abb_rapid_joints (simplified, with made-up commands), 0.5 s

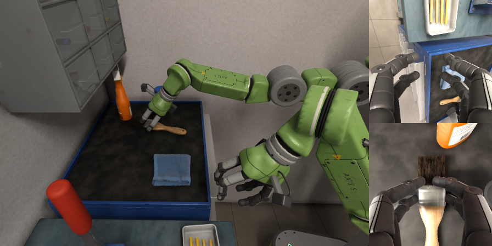R joints -4 57 14 28 155 78 -106, 842 -160 32, 56 -1 -83, -3 -100 0, 10, tips 18 -15 143, 18 11 142, -18 32 146, -18 -29 146. L joints -13 -16 73 84 106 156 -48, 521 129 98, 44 2 -90, 88 19 44, 38, tips 18 27 147, 18 -27 147, -18 -27 146, -18 27 147. Torso joints 635. Camera 561 414 502, 18 -77 -61, -98 -22 -1
T_ROB_R: MoveAbsJ [-3.9,57.5,14.4,28.5,154.6,78.1,-106.1], v10, fine, tool0;
T_ROB_R: g_MoveTo 10.5;
T_ROB_R: Set_thumb [18.4,-15.5,142.8];
T_ROB_R: Set_index [18.4,11.0,141.8];
T_ROB_R: Set_middle [-18.4,32.2,146.3];
T_ROB_R: Set_ring [-18.4,-29.1,146.2];
T_ROB_L: MoveAbsJ [-12.7,-15.5,72.9,83.9,105.7,155.7,-47.9], v10, fine, tool0;
T_ROB_L: g_MoveTo 37.8;
T_ROB_L: Set_thumb [18.3,27.0,146.8];
T_ROB_L: Set_index [18.4,-26.8,146.6];
T_ROB_L: Set_middle [-18.4,-26.9,146.5];
T_ROB_L: Set_ring [-18.4,26.9,146.7];
Set_torso [635.5];

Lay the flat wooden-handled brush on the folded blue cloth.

T_ROB_R: MoveAbsJ [-6.8,49.8,26.0,34.4,152.0,90.1,-114.8], v150, fine, tool0;
T_ROB_R: g_MoveTo 10.3;
T_ROB_R: Set_thumb [18.4,-14.9,142.3];
T_ROB_R: Set_index [18.4,10.9,141.9];
T_ROB_R: Set_middle [-18.4,11.3,141.0];
T_ROB_R: Set_ring [-18.4,-9.8,140.8];
T_ROB_L: MoveAbsJ [-12.7,-15.6,73.0,83.9,105.6,155.7,-47.9], v10, fine, tool0;
T_ROB_L: g_MoveTo 38.3;
T_ROB_L: Set_thumb [18.3,27.3,146.9];
T_ROB_L: Set_index [18.4,-27.1,146.7];
T_ROB_L: Set_middle [-18.4,-27.2,146.5];
T_ROB_L: Set_ring [-18.4,27.1,146.8];
